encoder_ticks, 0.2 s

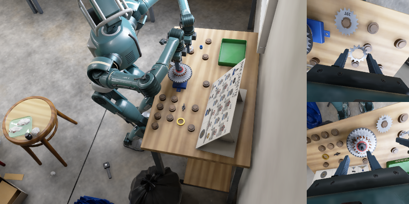R joints 111 19 -91 103 -69 91 -98, 381 -16 196, 0 -1 -100, -2 100 -1, 52. L joints 106 52 -106 120 -83 82 -112, 388 194 93, 1 -1 -100, -3 100 -1, 55. Torso joints 329. Base. Camera 691 -1012 1462, -25 48 -84, 95 27 -13
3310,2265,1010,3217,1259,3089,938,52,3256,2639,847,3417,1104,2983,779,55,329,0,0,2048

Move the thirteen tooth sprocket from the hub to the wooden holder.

3282,2236,995,3222,1230,3057,964,52,3218,2697,821,3417,1049,2958,727,45,329,0,0,2048
